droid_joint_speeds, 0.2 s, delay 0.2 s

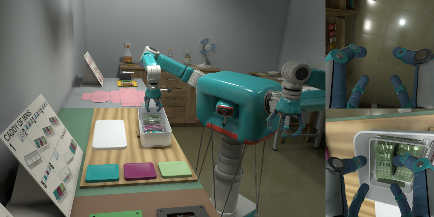R joints 113 68 -94 114 115 -95 48, 389 -266 894, -19 -22 -96, 94 25 -24, 56, tips 0 -35 123, 35 0 123, 0 35 123, -35 0 123. L joints 97 110 -66 116 -63 104 -116, 335 443 990, 0 0 -100, -85 -52 0, 57, tips 0 35 123, 35 0 123, 0 -35 123, -35 0 123. Torso joints 283. Base. Camera 1209 865 1323, -59 -75 -30, -80 60 5

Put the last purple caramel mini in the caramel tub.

[0.09, 0.60, 0.12, 0.34, 0.05, -0.08, -0.18, 0.41, 0.000, -0.065, 0.000, 0.064, 0.000, 0.000, 0.000, 0.064, 0.000, -0.064, 0.000, 0.000, 0.00, 0.01, 0.00, 0.01, 0.00, 0.00, 0.00, 0.55, 0.000, 0.000, 0.000, 0.000, 0.000, 0.000, 0.000, 0.000, 0.000, 0.000, 0.000, 0.000, 0.000, 0.000, 0.000, 0.00]
